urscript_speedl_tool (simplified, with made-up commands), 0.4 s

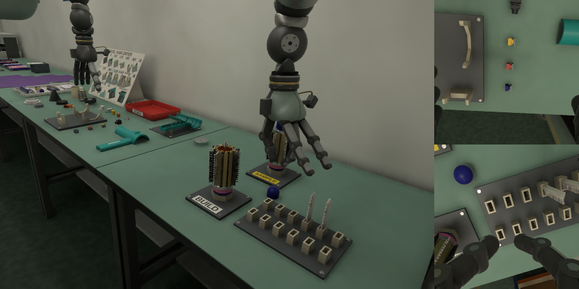R 146 254 562, 4 100 -8, 56 -9 -82, 14, tips 0 -17 145, 23 102 129, 0 15 147, -23 98 133. L -489 221 1117, 0 100 0, 71 0 -70, 126, tips 0 76 145, 23 -74 147, 0 -74 147, -23 -74 147. Base. Camera 404, 2 38 93, 100 -4 0

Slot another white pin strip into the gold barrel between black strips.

right: speedl(in_tool([0.045, 0.168, 0.073, 0.01, 0.04, -0.38]), a=5)
right: rq_move(227)
right: set_thumb([0.000, 0.000, 0.000])
right: set_index([0.000, 0.000, 0.000])
right: set_middle([0.000, 0.000, 0.000])
right: set_ring([0.000, -0.003, 0.002])
left: speedl(in_tool([0.000, 0.001, -0.001, 0.00, 0.00, 0.00]), a=5)
left: rq_move(0)
left: set_thumb([0.000, 0.000, 0.000])
left: set_index([0.000, 0.000, 0.000])
left: set_middle([0.000, 0.000, 0.000])
left: set_ring([0.000, 0.000, 0.000])
set_base([0.000, 0.000, 0.000])
